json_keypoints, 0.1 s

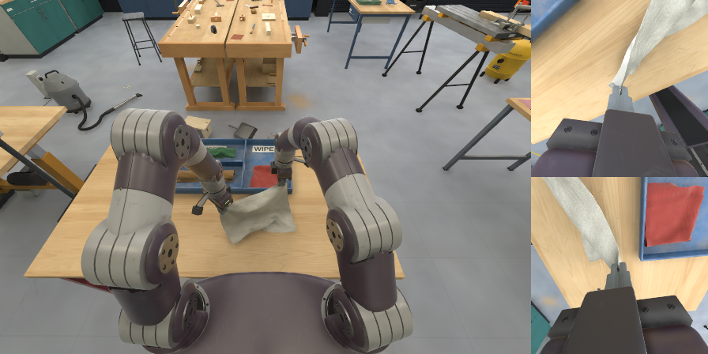R 520 -65 1004, 2 0 -100, 100 10 2, 3. L 395 158 1005, 1 0 -100, -65 -76 0, 2. Base. Head 0 52. Camera 18 0 1686, 61 0 -79, 0 -100 0
{"right": {"points": [518.3, -65.5, 1124.1, 509.2, -66.3, 1003.9, 531.7, -64.1, 1004.3]}, "left": {"points": [394.5, 158.7, 1125.5, 387.8, 150.0, 1005.5, 402.4, 166.9, 1005.5]}, "base": [0.0, 0.0, 0.000], "head": [0.000, 0.909]}

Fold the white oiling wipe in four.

{"right": {"points": [520.8, -61.3, 1168.6, 519.5, -63.1, 1047.9, 544.4, -57.0, 1050.3]}, "left": {"points": [405.9, 162.1, 1170.0, 396.3, 153.2, 1050.1, 414.8, 170.3, 1050.0]}, "base": [0.0, -0.1, 0.000]}
